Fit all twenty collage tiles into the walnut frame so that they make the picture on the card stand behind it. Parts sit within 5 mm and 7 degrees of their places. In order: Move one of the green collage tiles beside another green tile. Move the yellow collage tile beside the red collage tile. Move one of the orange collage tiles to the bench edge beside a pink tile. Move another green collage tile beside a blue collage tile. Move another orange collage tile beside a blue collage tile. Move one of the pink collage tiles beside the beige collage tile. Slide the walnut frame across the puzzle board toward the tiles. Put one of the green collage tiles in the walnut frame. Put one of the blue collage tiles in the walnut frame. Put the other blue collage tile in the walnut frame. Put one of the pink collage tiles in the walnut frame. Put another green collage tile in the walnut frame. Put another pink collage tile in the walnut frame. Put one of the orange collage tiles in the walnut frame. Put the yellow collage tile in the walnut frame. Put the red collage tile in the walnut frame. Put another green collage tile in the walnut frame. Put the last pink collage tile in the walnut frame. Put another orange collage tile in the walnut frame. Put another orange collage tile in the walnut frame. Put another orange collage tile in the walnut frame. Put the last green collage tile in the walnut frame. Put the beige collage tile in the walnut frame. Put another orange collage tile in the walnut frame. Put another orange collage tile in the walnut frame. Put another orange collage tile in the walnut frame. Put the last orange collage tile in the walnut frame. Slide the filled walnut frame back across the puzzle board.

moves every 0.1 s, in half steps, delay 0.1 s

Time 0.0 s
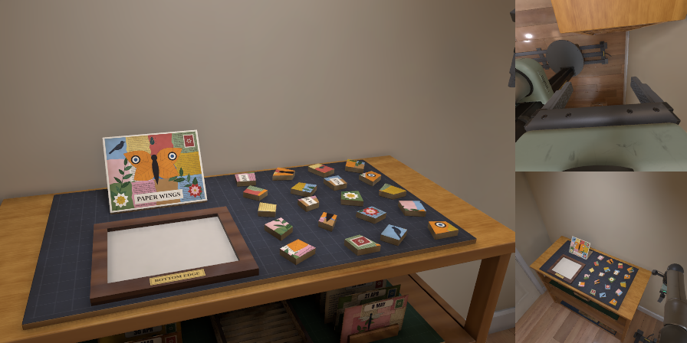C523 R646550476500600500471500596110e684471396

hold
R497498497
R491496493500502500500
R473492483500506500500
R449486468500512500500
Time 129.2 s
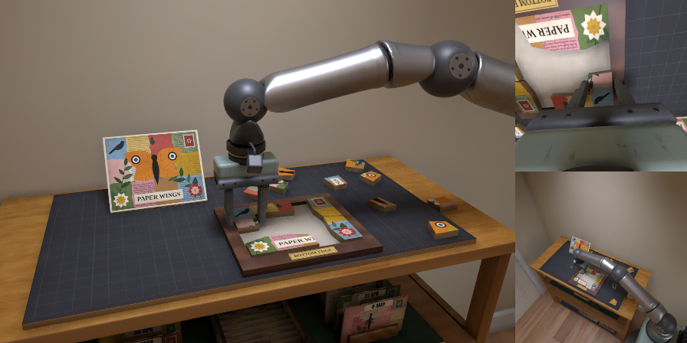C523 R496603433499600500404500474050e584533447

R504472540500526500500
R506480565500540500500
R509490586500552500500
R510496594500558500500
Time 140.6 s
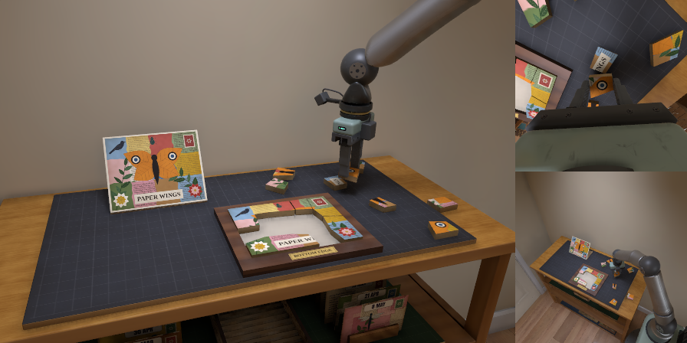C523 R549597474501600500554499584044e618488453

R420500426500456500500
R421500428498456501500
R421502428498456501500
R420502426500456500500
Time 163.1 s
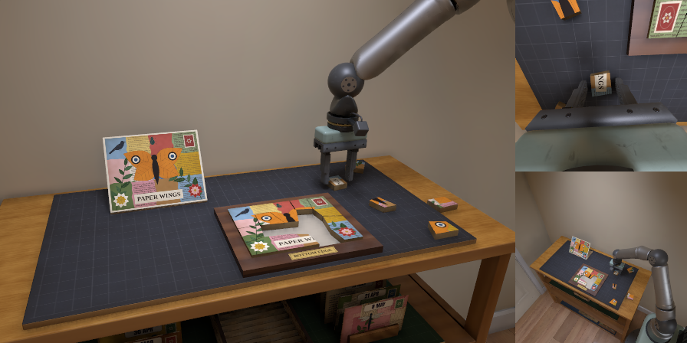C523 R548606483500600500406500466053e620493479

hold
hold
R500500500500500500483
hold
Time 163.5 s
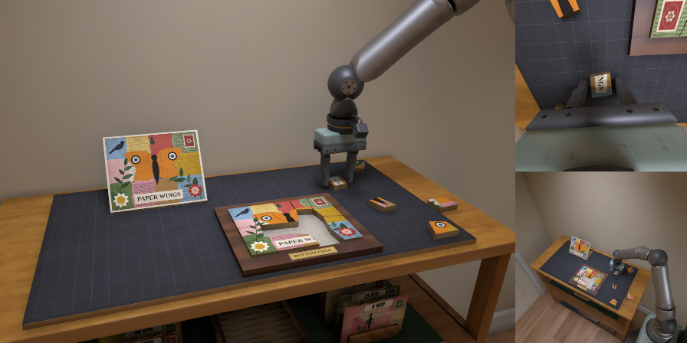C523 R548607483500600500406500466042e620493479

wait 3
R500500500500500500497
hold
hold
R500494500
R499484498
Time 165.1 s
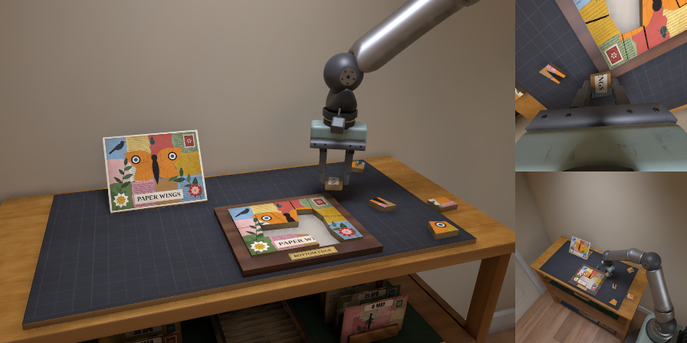C523 R540598458500600500404500527039e616490462

R472500395500578500500
R471500393500578500500
R471502397500576500500
R470506402500572500500
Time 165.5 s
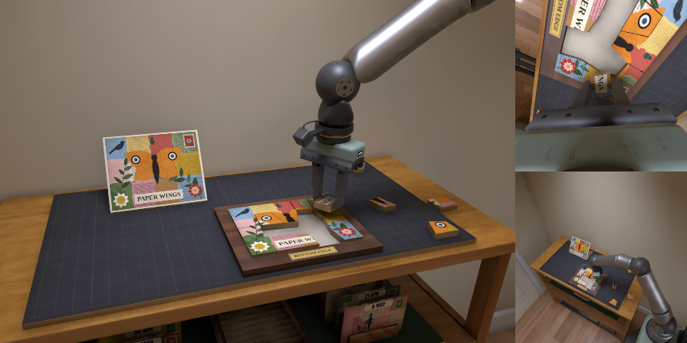C523 R534598434500600500435500576039e611494448

R477508421501558502500
R485510445501540502500
R493508473500522500500
R497506493
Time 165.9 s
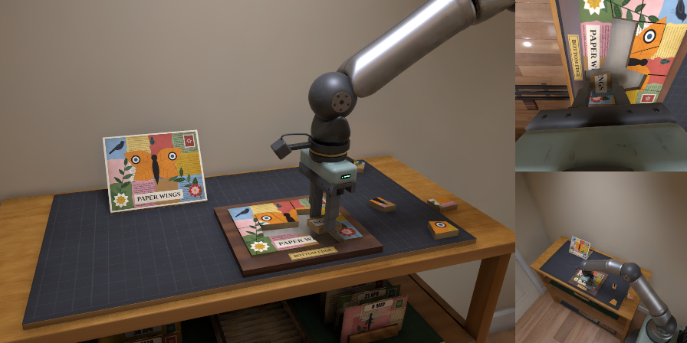C523 R530600422500600501463499593039e607498439

R500502500498502501500
hold
hold
R500504500
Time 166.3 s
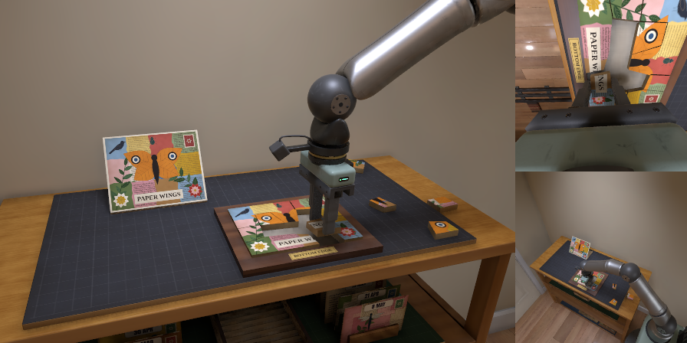C523 R530600422500600500464500593039e607498439

R500508500
R500510500
R500508500500502500500
R500508500
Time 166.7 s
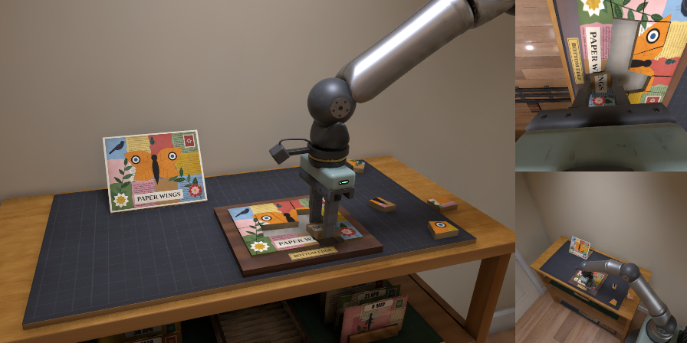C523 R530602422500600500465500594039e607498439

R500506500
R500504500
hold
hold
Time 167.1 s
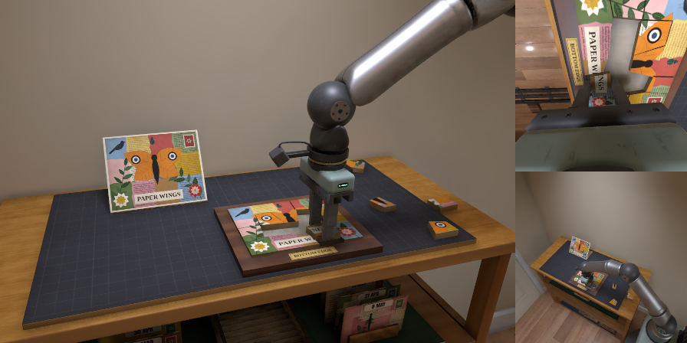C523 R530603422500600500465500594039e606499439

hold
R501502497
R503504492
R505506491
R505508491
R503506492
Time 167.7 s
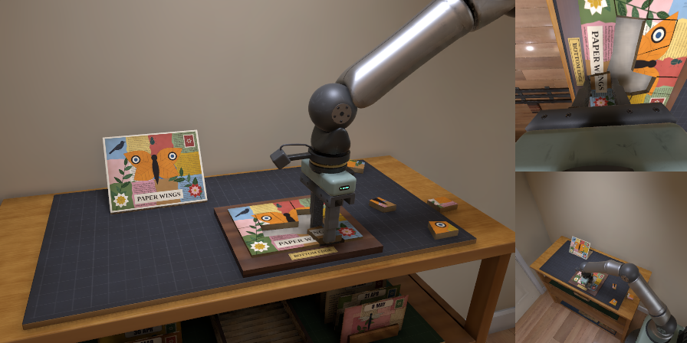C523 R531604420500600500465500594039e606499438

R503504492
R503504497
R502504499
hold
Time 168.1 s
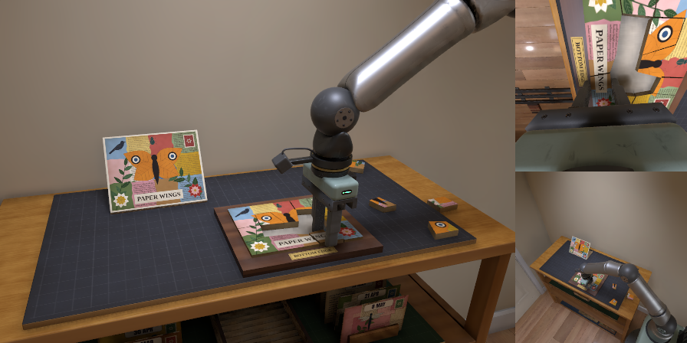C523 R531605419500600500465500594039e606499437

R499502498500500500506
hold
hold
R501500502
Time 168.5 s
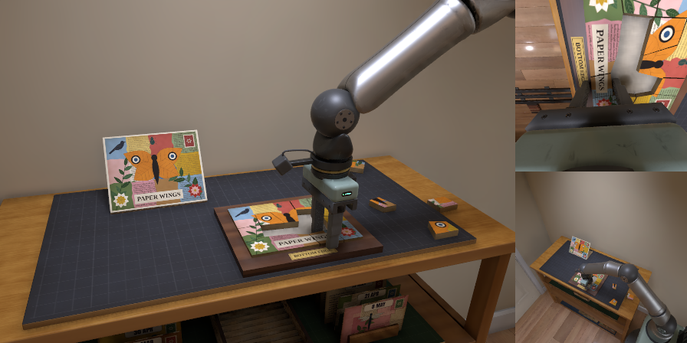C523 R531605419500600500465500594045e606499437

hold
R500500500
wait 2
R500496500
R501490502
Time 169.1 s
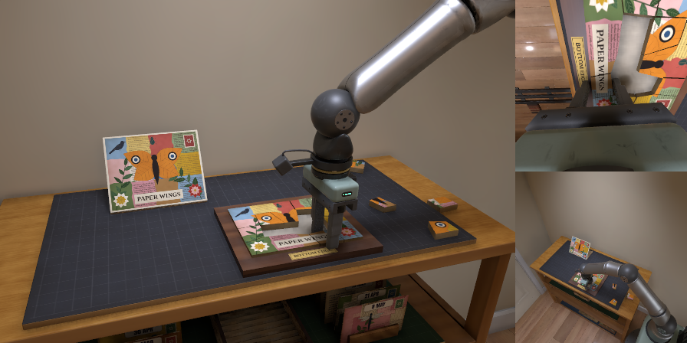C523 R531605419500600500465500594045e606499437

R507478501
R519470503500502500510
R543472510500504500500
R568480516500506500500
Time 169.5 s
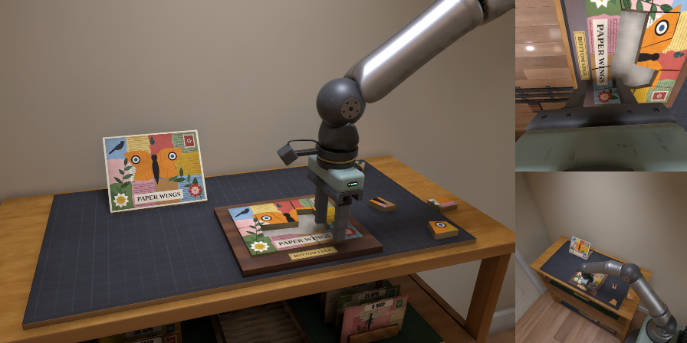C523 R536600420500600500466500594055e611494438

R587490519500508500500
R598498521499510498500
R602500523499510498500
R603500525502510499500
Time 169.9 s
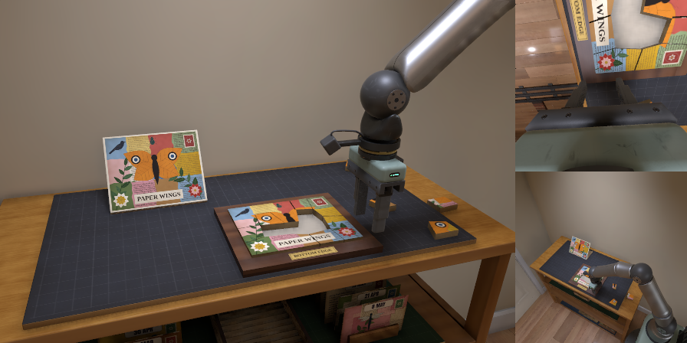C523 R557599424500600500473500596055e626483441

R602500523502510499500
R604500523500508500500
R599502522499508498500
R592504521499508498500
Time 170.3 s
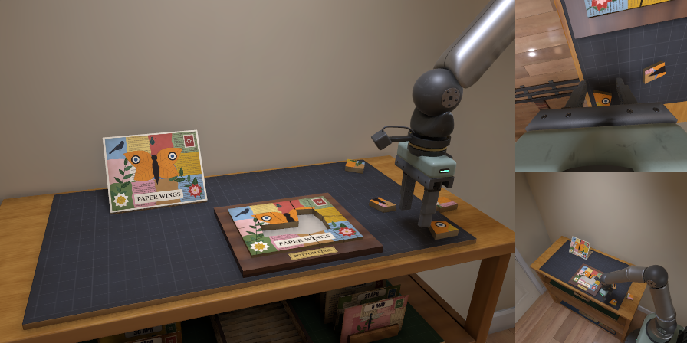C523 R580599429500600500479500598055e641475443

R570508515500508500500
R549510512502506499500
R524510505
R507506501
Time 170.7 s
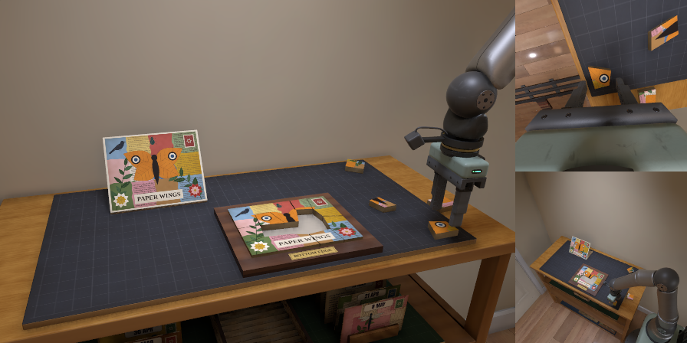C523 R591601432500600501484499599055e648473444

R502502499
hold
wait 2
R500504500
R500510500
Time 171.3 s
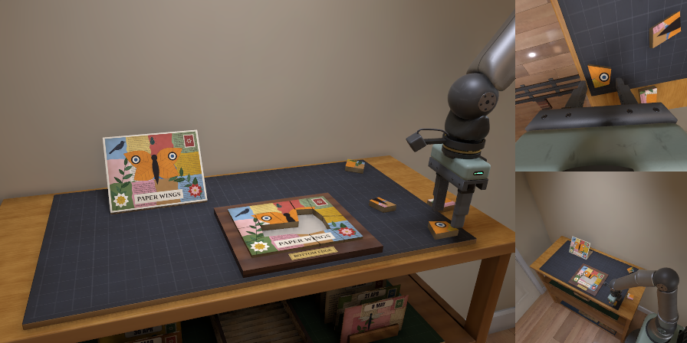C523 R591601432500600501484499599055e648473444

R500518500
R500524500498500501500
R500520500
R500512500
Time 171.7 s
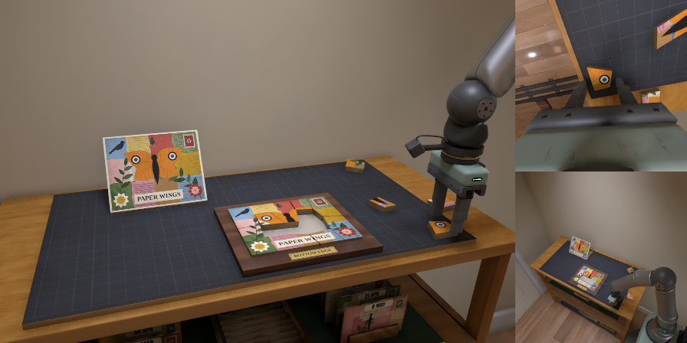C523 R591605432500600500484500599055e644474443

R500506500
hold
hold
R500500500500500500482
hold
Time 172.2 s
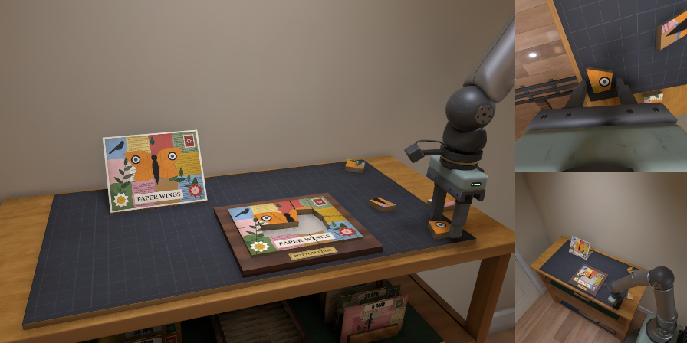C523 R591606432500600500483500599055e643475443

hold
hold
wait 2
R500492500
R498484501
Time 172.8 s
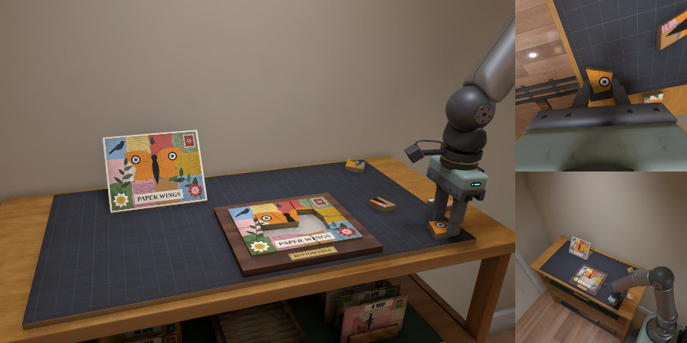C523 R591606432500600500483500599039e644474443

R494470501
R486460502
R461466506499498498500
R431478508499496498500
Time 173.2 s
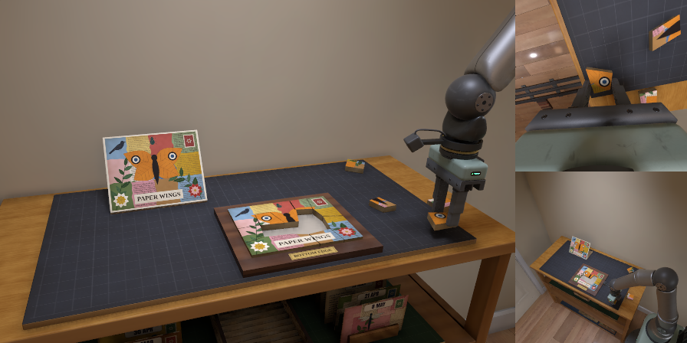C523 R589599432500600500483500599039e647473444

R406492510500494500500
R396498512501494502500
R391502515500494500500
R391500515500494500500
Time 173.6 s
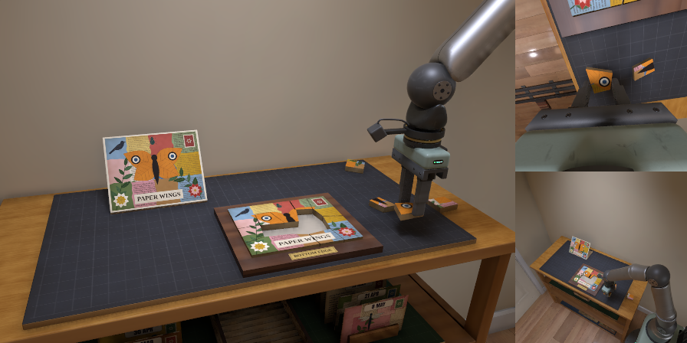C523 R568597435500600500479500598039e632479444

R388500514501494502500
R390500513501494502500e427546512
R393502514500494500500e428550514
R397506514500494500500
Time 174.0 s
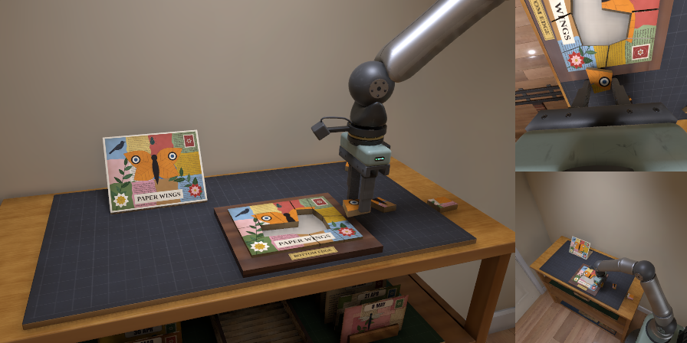C523 R544597438501600500474500597039e616490446

R419510509
R444510507499496503500
R471508504
R489506500
